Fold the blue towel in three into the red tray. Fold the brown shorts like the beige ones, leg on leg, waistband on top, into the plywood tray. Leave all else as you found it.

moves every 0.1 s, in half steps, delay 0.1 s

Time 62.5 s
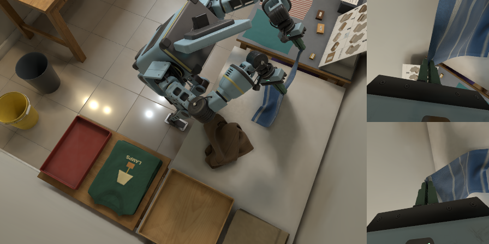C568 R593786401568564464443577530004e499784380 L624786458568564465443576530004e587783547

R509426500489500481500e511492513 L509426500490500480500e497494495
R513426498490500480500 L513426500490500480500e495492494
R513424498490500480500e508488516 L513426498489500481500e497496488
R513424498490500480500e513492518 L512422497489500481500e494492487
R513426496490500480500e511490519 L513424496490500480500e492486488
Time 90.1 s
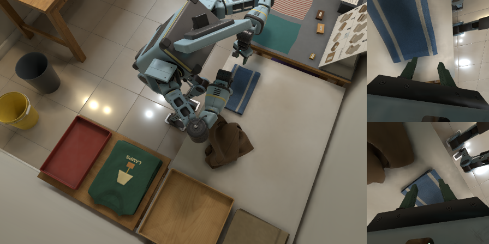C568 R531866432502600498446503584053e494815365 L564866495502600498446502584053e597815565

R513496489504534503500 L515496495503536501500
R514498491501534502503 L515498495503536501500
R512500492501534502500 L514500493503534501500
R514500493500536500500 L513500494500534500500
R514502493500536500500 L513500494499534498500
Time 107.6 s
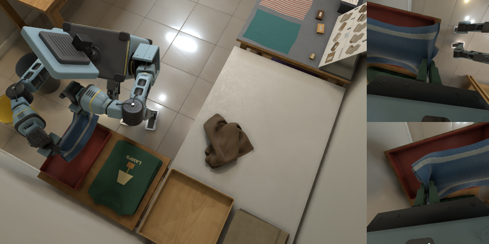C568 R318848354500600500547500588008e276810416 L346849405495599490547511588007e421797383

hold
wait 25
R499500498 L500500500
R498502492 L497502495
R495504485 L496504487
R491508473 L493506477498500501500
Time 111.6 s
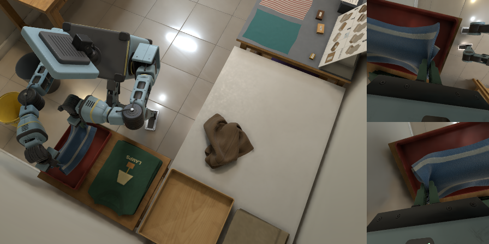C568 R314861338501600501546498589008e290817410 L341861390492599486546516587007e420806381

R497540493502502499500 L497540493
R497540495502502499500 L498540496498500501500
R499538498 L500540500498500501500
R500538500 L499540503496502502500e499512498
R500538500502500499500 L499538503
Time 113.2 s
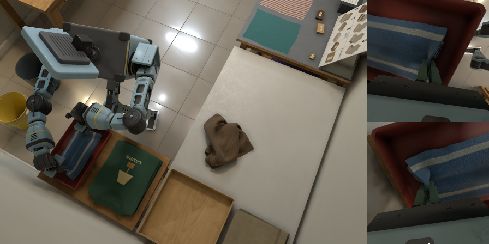C568 R313881337502600504546495589008e292827410 L341882389490598482545521587007e420816379

R499504498 L501506502501500497500
R500506500 L500506500
L500506500502502499500
R499504498
hold
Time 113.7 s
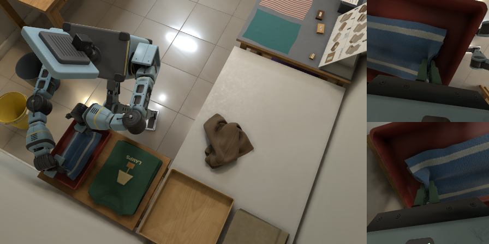C568 R313882337503600504546495589008e292828410 L341883389491598483546520587007e419817379

hold
hold
R500502500500502500528 L500502500502500499529
hold
hold
hold
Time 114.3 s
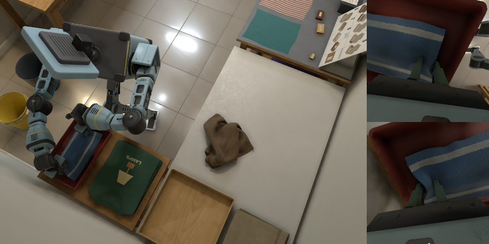C568 R313883337503600504547495588036e293828410 L341883389491598483546519587036e419817379

hold
hold
L500500500
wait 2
R500490500 L500490500
R499480498e504482498 L501480502
R498468496 L503468505
R500458496496500502504 L503460507500500500504
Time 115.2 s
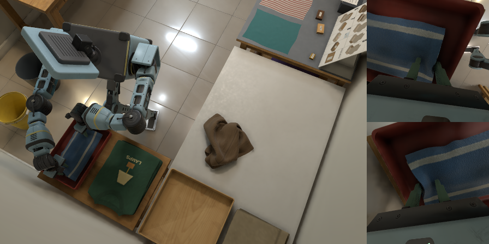C568 R313880337503600504547495588036e293825409 L341881389491598483546519587036e420815379

R500452496495500503500 L505454511
R496450495493500503506 L509450514500500500503
R497452499 L509450509502500499500
R500452504 L506452504503500496503
R500452509 L507452501503500496500
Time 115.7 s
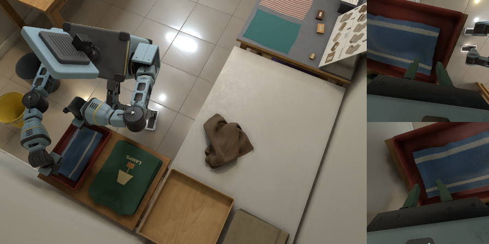C568 R312866336500600500547500588043e291818410 L343867392491598484546518587046e421808380

R498452514500500500505 L509452500504500498500
R499454521 L511452499504500498500e510472506
R501452524500500500503e474470510 L514452498504500498505e514472506
R500454529 L515452495504500498500e516476506
R502454532500500500503 L516454492505500497503
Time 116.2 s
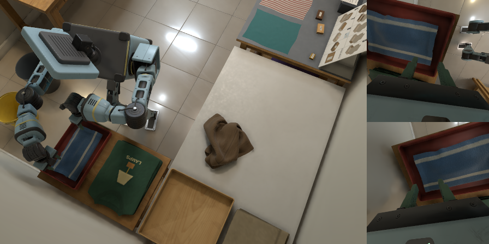C568 R312853341500600500547500588051e284811413 L346853392493599487546515587051e425801382

R501460535 L516458492
R501462535 L518460491503500496500
R501472530 L514470493
R501480521 L509480496
R501490511 L505490497
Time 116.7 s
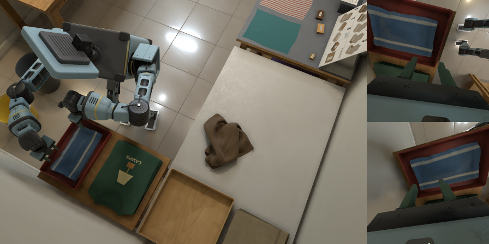C568 R313843350500600500547500588054e276808416 L350843390495599490547511588054e428797383

hold
hold
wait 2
B500500501
B502503507
B504507518
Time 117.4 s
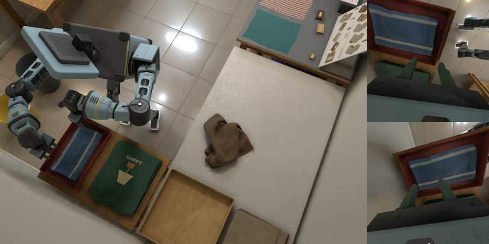C568 R313842351500600500546500589054e277807415 L351842390495599490546511588054e430797383

B507512531
B509517543
B511521553
B513524561
B514526568
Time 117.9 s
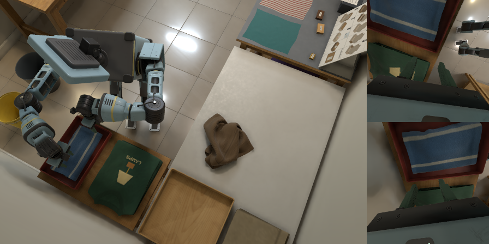C568 R344842337500600500532500595054e301807392 L375842381497599490532511594054e457797387

B514528572
B515529574
B515529574
B514528571
B513526566
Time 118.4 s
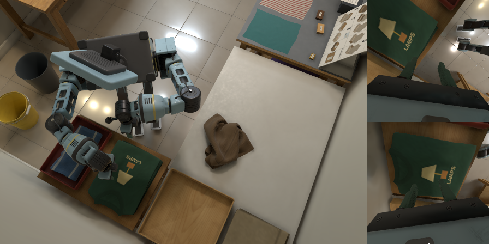C568 R398842325500600500508500600054e338807370 L417842375499599489508511599054e491797400

B512523560
B510519551
B508515540
B506510527
B504506515
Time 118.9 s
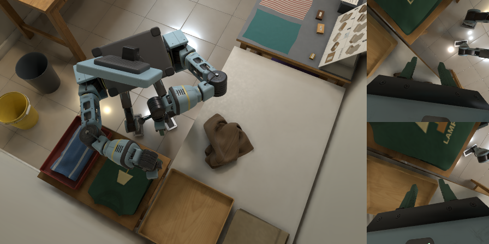C568 R447842326500600500485500599054e380807356 L454842379502599489485511598054e522797421

B502502507
B504500510
B509501522
B515504536
B520505547
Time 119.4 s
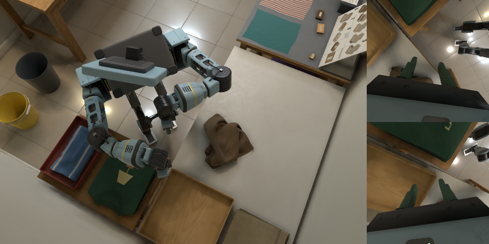C568 R458842326501600500479500598054e391807351 L462842380503599489479511597054e528797426

B524506557
B526507565
B528508570
B530509573
B531509575
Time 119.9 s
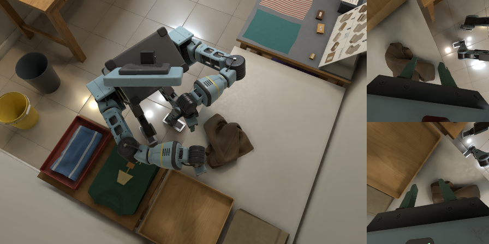C568 R503842331500600500456500590054e434807339 L494842384505599490457511589054e548797446

B530508574
B528507571
B526507565
B523506557
B519505548
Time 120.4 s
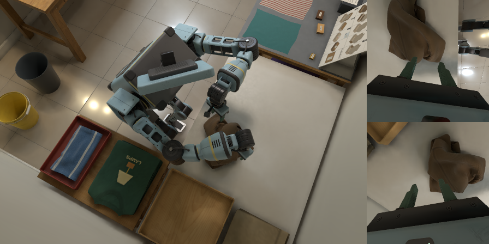C568 R550842350500600500434500575054e480807339 L527842398507599492434511575054e562797471

B515504537
B511503525
B505501513
hold
hold
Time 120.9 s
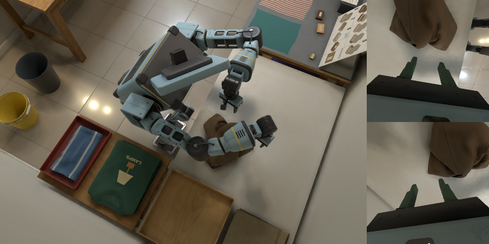C568 R567843360500600500426500568054e495807341 L540843406508599493427511567054e566797480

hold
hold
hold
hold
R499500498500500500503
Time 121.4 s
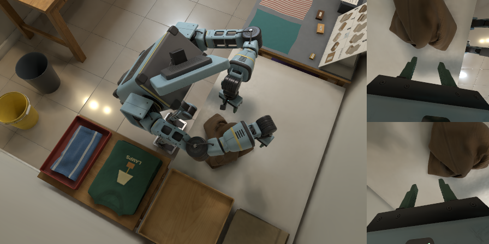C568 R567842360500600500426500568054e494807341 L539842406508599493427511567054e565797480

R497500488499506498500
R494500474500512496505
R492498460502518495500
R489498445501524493505
R487498437502530490500
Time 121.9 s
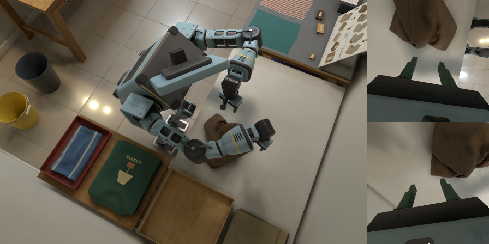C568 R565842353503600500434502575066e490808335 L539842406508599493427511567054e565797480

R487498431502532490504
R486498429500532491500
R487498431499532489505e459496466
R487498431501532488500e462500467
R484496430502532490505e466504472
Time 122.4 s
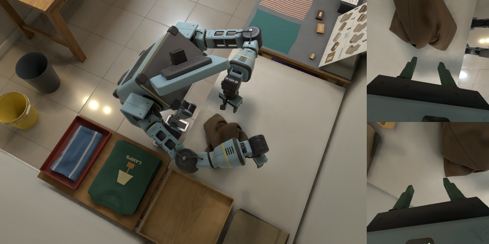C568 R561842334513599498461507592075e480809326 L539842406508599493427511567054e565797480

R486498429502532490500e465506474
R485500427499532489505e468506475
R486496429499532489500e470504479
R486496429502532490504e472504483
R486498429502530490500e472500484
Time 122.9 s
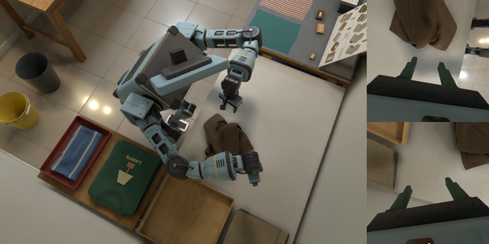C568 R557841314522597494491508599089e471811320 L539842406508599493427511567054e565797480

R486496429499532489505
R486496429499532489500
R486498429501532488505
R483498428502532490500
R483498428500532491505
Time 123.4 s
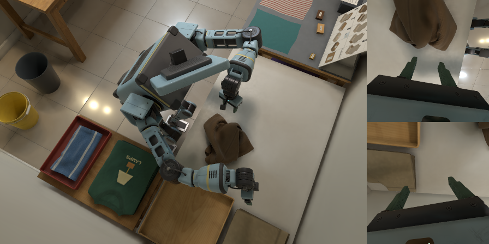C568 R553840295529595488523506597099e465811316 L539842406508599493427511567054e565797480

R485496427499532489500
R486498429499532489504
R486498434500530491500
R487498440500526491500
R489498454501520493500e496494500
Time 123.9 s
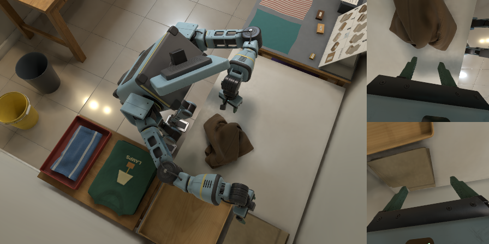C568 R549839275532592479551502586108e463812315 L539842406508599493427511567054e565797480

R491498467500514496500
R497498484499508498500
R500502496
hold
hold
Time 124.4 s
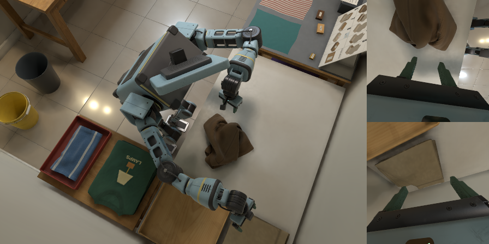C568 R547839269533591476559500581108e463811315 L539842406508599493427511567054e565797480

R496498511500494500500
R490500520500486500500
R483502533501480502500
R479502544502474504495
R475502550500468504500
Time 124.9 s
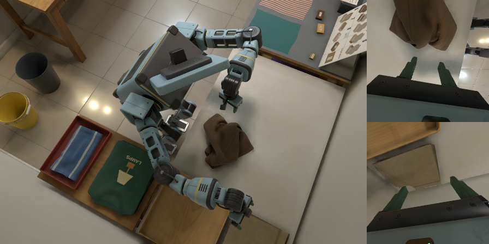C568 R545839275535592480549501587108e457813312 L539842406508599493427511567054e565797480

R472502551502466504495
R470502552502466504500
R471504554503464505497
R472506553503464505500e468502493 Le500502500
R472504551502466504497
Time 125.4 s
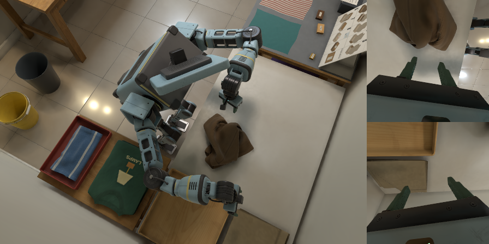C568 R538840288536593491521502598096e448815310 L539842406508599493427511567054e565797480

R469504551502466504500
R469504551503466505497
R468506549501466506500
R468506549500466504500
R468506549502464504500
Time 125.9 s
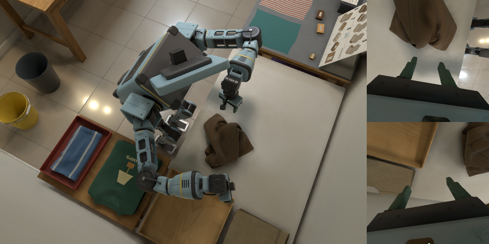C568 R528841303532595504484501599090e438817308 L539842406508599493427511567054e565797480

R467506547502464504500
R467506547500466504500
R468508544500466504497e481500498
R468510544499466503500e479498499
R466512545499466503500
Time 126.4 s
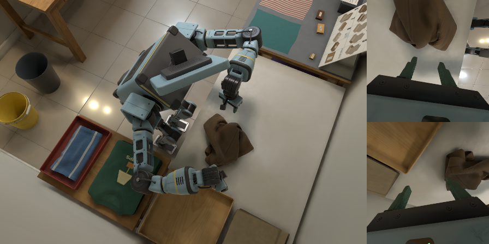C568 R519843316526596514452501588087e432818307 L539842406508599493427511567054e565797480

R465514543497466504500
R465516543497466504500
R465516543499466503500
R465516542499466503500
R467516538499468503500
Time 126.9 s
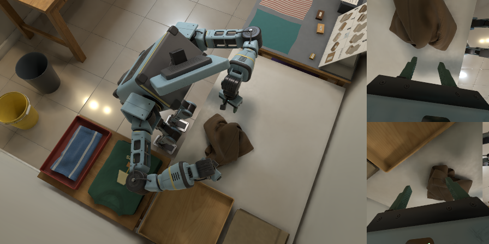C568 R510847329519596519426501568087e427820307 L539842406508599493427511567054e565797480

R470516534499470503500
R477512527499476503500
R485508519499484503500
R491504509501492502500
hold
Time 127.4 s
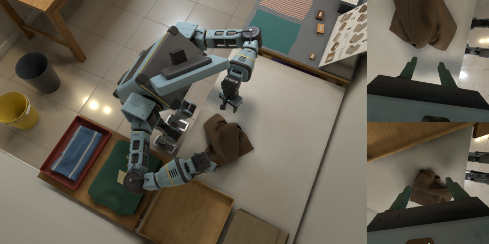C568 R503851336512597521413500550087e425821307 L539842406508599493427511567054e565797480

hold
hold
R505504502498504501500 L503494507497498504500
R511508504496510502496 L507488514495496507500
R514510506497518504500 L512482525492494511500
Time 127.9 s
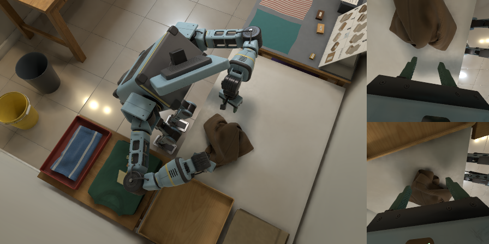C568 R504851336512597520414500552087e426821307 L539841407507599492426511566054e566797483

R517514507495522504493e515494499 L517476530490494511500
R520516508494524505500 L518474533487492515500
R521516507494526505496 L520470537485490516500
R520518508495528507500 L521470539485490516500
R519518507494528505495 L520470537488492517500
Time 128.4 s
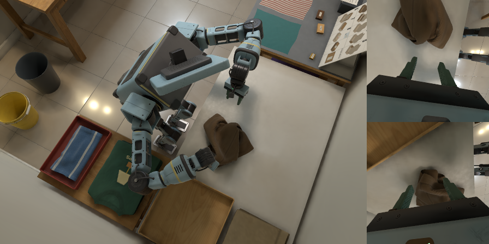C568 R509855338511599513428499569075e433820307 L544834416495598480420508559054e570801500

R516518506494528505500 L521470534488492517500
R513518505494528505496 L523470533486490518500
R512516503494526505500 L521470534486490518500
R512516503495526507500 L521470534485490516500
R511516504496522506500 L524470531482490513500
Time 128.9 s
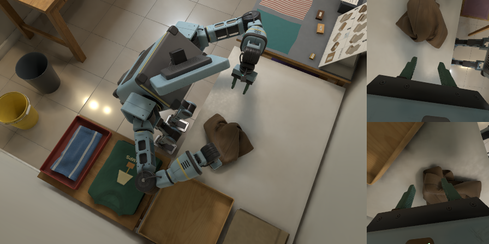C568 R513860340507600505449500586066e440821308 L550826426481592466414501551054e569806516

R509516505497518504500 L526470530479490512500
R508514503499514503500 L525470528478488510500
R508514503499512503497e510494502 L525470528478488509500
R508516503499514503500e510494502 L526470527476488510500
R508514503498514501500e510502502 L526470527476488510500
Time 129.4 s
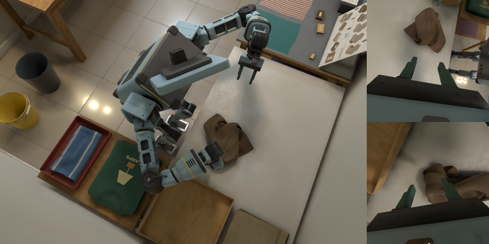C568 R515864341504600502463500593063e444821308 L557817434477581446409502541054e566811533

R508516503499512503500 L527470525476488510500
R505514502499512503500 L529470524476488510500
R505514502499514503500 L531470523476488510500
R505514502499514503497 L531470523476488510500
R503514501499512503500 L528472522478490509500
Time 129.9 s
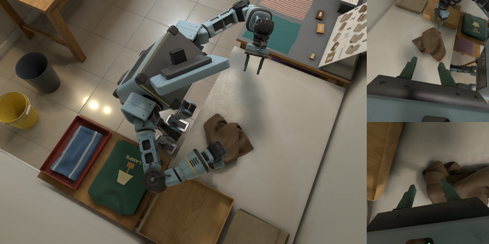C568 R517868341502600501474500597063e446822309 L564810440478566428405502531054e561815543

R502512499499510503500 L527476520479490508500
R502508499501508502500 L520480515485492505500
R500506500500506500500 L514486511489494505500
hold
L503498501
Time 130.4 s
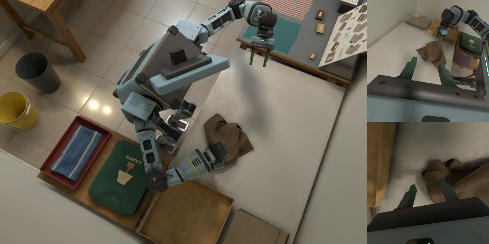C568 R518871341500600500484500599060e448823309 L571804445481550416402500522054e556818551

hold
hold
R500508500
R502516499
R503524501
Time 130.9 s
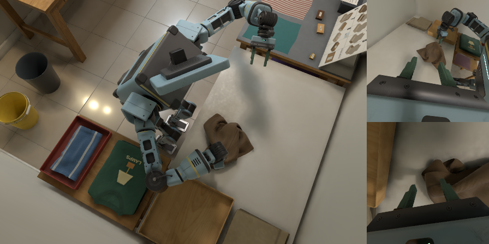C568 R518872341500600500484500599060e448824309 L571803445481550416403500522054e557818551

R503532501
R503536501
R504534500
R504526500
R502518499
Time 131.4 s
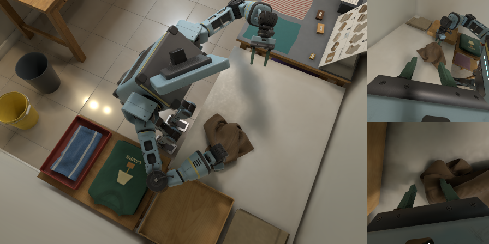C568 R519881341500600500484500599060e448828309 L571803445481550416403500522054e557818551

R499510498
hold
R500502500
hold
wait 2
R500502500498500501494
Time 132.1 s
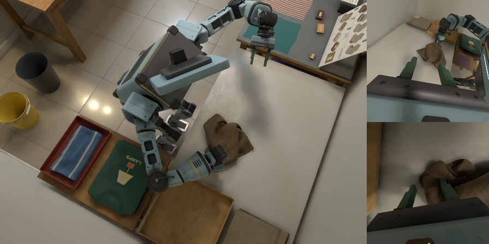C568 R519882341500600500484500599060e448828309 L571803445481550416403500522054e557818551

hold
hold
hold
R501502497500500500494
hold
